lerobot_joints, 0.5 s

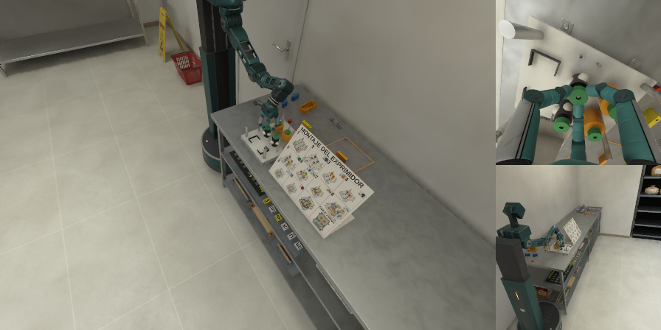R joints 4 58 53 -42 -108 -101, 636 -106 98, 1 0 -100, 13 99 0, 24, tips 0 -20 152, 19 11 151, -18 10 151. Torso joints 645. Base. Camera 1376 -753 1005, -50 36 -79, 54 84 3
{"j1.pos": 3.6, "j2.pos": 57.8, "j3.pos": 53.2, "j4.pos": -42.3, "j5.pos": -107.9, "j6.pos": -100.6, "grip.pos": 16, "thumb_x.pos": 0.0, "thumb_y.pos": -19.7, "thumb_z.pos": 152.1, "index_x.pos": 18.5, "index_y.pos": 10.7, "index_z.pos": 150.7, "middle_x.pos": -17.6, "middle_y.pos": 10.2, "middle_z.pos": 151.2, "t1.pos": 644.8, "forward.pos": 0.0, "left.pos": 0.0, "turn_left.pos": 0.0}

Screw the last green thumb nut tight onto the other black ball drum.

{"j1.pos": 4.0, "j2.pos": 63.8, "j3.pos": 40.1, "j4.pos": -40.8, "j5.pos": -112.7, "j6.pos": -84.1, "grip.pos": 6, "thumb_x.pos": 0.0, "thumb_y.pos": 0.7, "thumb_z.pos": 141.7, "index_x.pos": -1.8, "index_y.pos": -0.5, "index_z.pos": 139.3, "middle_x.pos": 4.9, "middle_y.pos": -3.7, "middle_z.pos": 137.5, "t1.pos": 644.7, "forward.pos": 0.2, "left.pos": 0.0, "turn_left.pos": 0.0}
